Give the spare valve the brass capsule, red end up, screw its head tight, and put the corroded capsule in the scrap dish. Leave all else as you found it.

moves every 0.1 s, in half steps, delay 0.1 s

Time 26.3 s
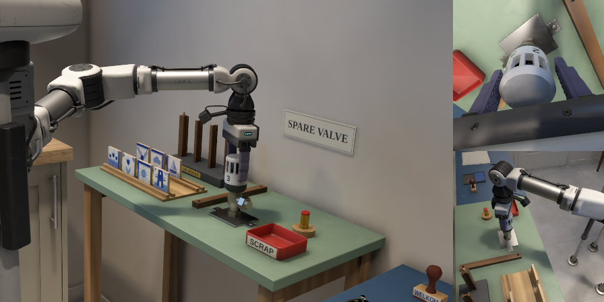C515 R513607576500600500477500597068e423556565

R500500500502614499500e501510502
R500500500502614499500
R500500500502612499500e501508502
R500500500500612500500
R500500500500614500500e503510501
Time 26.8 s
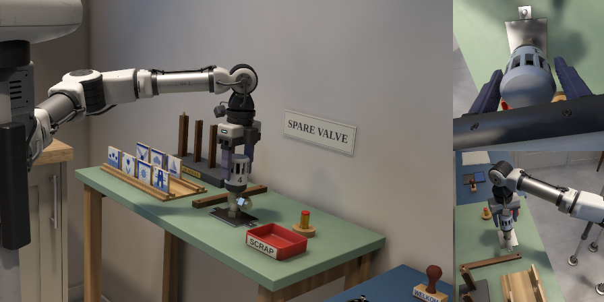C515 R513607576500600500579500561068e424560566

R500500500500614500500
R500500500502614499500e498506501
R500500500501614497500
R500500500500614500500e500506500
R500500500500612500500
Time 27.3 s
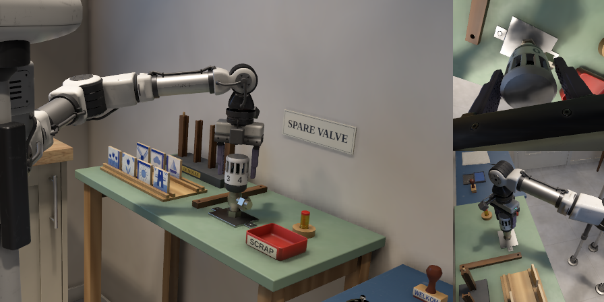C515 R513607576500600500592500461068e424563566

R499500498500614500500e500502500
R499500498499614498500
R500500500502606499500
R501502502502566499500
R500500500500526500500e500498500
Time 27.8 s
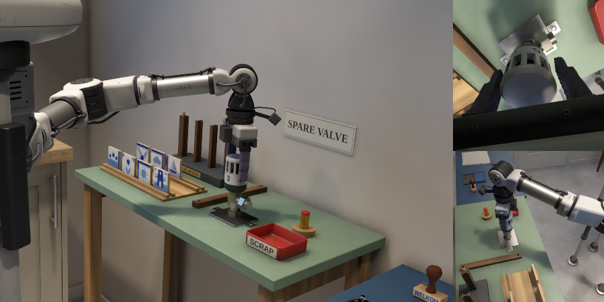C515 R513607576500600501526501404068e424565567

hold
R500500500500500500460
R501500502500498500460
R500500500500498500460
hold
